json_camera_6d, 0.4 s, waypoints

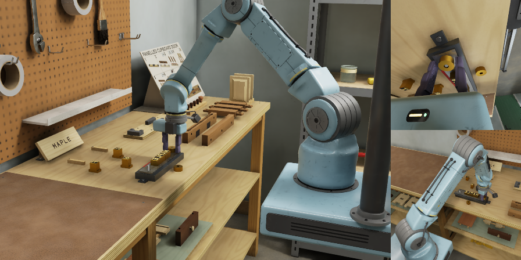R -61 60 1618, -1 96 26, 87 14 -48, 35. Base. Camera 551, 1 -96 -28
{"arm": {"position": [-0.061, 0.060, 1.618], "rotation": [0.497, -0.224, 0.839, 0.868, 0.137, -0.477], "gripper": 0.035}, "base": [0.000, 0.000, 0.000]}

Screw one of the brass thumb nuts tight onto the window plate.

{"arm": {"position": [-0.060, 0.055, 1.632], "rotation": [-0.382, -0.250, 0.890, 0.924, -0.094, 0.370], "gripper": 0.035}, "base": [0.000, 0.000, 0.000]}
